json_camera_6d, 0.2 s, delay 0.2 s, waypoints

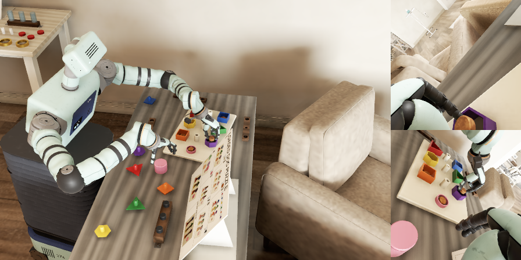R -128 104 1694, -1 78 63, 75 -41 52, 81, tips 13 -10 103, 18 89 104, 3 90 105. L 73 33 1905, -1 79 62, -98 -13 15, 11, tips 14 -22 104, 13 -54 105, 6 -38 53. Base. Camera 1260, 1 -78 -62
{"right": {"position": [-0.128, 0.104, 1.694], "rotation": [-0.661, -0.474, 0.582, 0.750, -0.410, 0.518], "gripper": 0.081, "thumb": [0.013, -0.010, 0.103], "index": [0.018, 0.089, 0.104], "middle": [0.003, 0.090, 0.105]}, "left": {"position": [0.073, 0.033, 1.905], "rotation": [-0.193, 0.606, -0.772, -0.981, -0.126, 0.146], "gripper": 0.011, "thumb": [0.014, -0.022, 0.104], "index": [0.013, -0.054, 0.105], "middle": [0.006, -0.038, 0.053]}, "base": [0.000, 0.000, 0.000]}

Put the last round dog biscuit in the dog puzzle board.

{"right": {"position": [-0.129, 0.104, 1.693], "rotation": [-0.653, -0.478, 0.587, 0.757, -0.402, 0.515], "gripper": 0.081, "thumb": [0.013, -0.010, 0.103], "index": [0.017, 0.088, 0.104], "middle": [0.003, 0.090, 0.105]}, "left": {"position": [0.073, 0.033, 1.905], "rotation": [-0.192, 0.605, -0.772, -0.981, -0.126, 0.145], "gripper": 0.022, "thumb": [0.011, -0.013, 0.104], "index": [0.012, -0.057, 0.105], "middle": [0.006, -0.038, 0.053]}, "base": [0.000, 0.000, 0.000]}
